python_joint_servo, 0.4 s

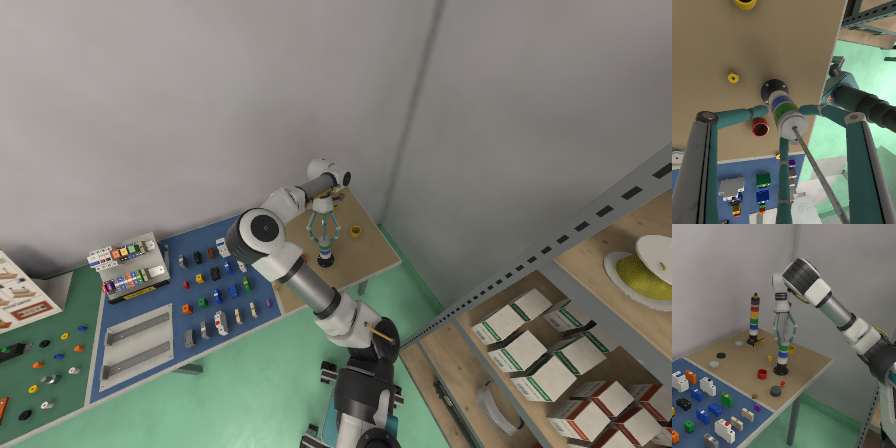R joints 137 7 93 109 45 85 -34, 318 -559 168, -8 26 -96, -28 92 28, 54, tips 0 -34 199, 29 16 199, -29 17 199. Torso joints 233. Base. Head -74 53. Camera 131 -80 947, 17 -58 -80, -96 -28 0
arm.servo_j([2.398, 0.119, 1.624, 1.902, 0.793, 1.479, -0.592])
arm.gripper.move(0.054)
arm.move_thumb(0.000, -0.034, 0.199)
arm.move_index(0.029, 0.016, 0.199)
arm.move_middle(-0.029, 0.017, 0.199)
torso.move(0.233)
base.move(0.000, 0.000, 0.000)
head.move(-1.288, 0.923)

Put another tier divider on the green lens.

arm.servo_j([2.405, 0.114, 1.613, 1.895, 0.783, 1.492, -0.589])
arm.gripper.move(0.045)
arm.move_thumb(0.000, -0.041, 0.199)
arm.move_index(0.020, 0.020, 0.197)
arm.move_middle(-0.018, 0.020, 0.196)
